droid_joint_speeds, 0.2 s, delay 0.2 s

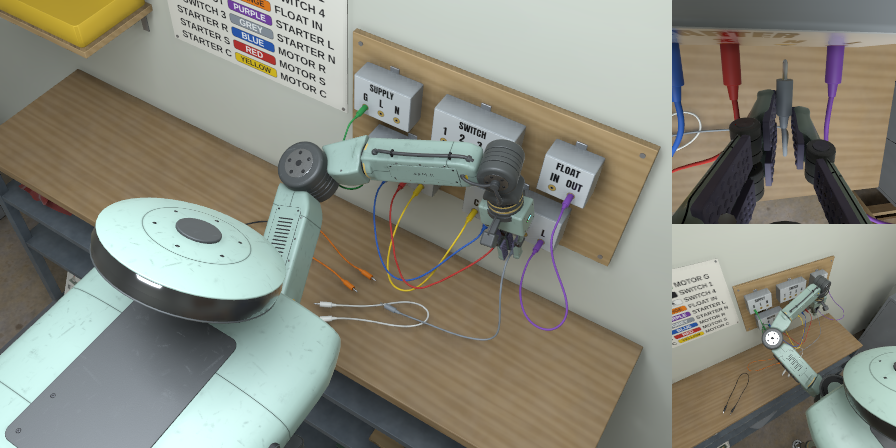R joints -26 111 69 97 -106 -95 -78, 680 -256 256, 17 -17 -97, 0 -98 17, 11. Torso joints 621. Base. Camera -238 -488 1410, 52 37 -77, 56 -83 -1

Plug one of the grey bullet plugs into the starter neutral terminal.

[0.00, 0.01, 0.03, -0.05, 0.02, 0.02, 0.06, 1.00, 0.000, 0.000, 0.000, 0.00]
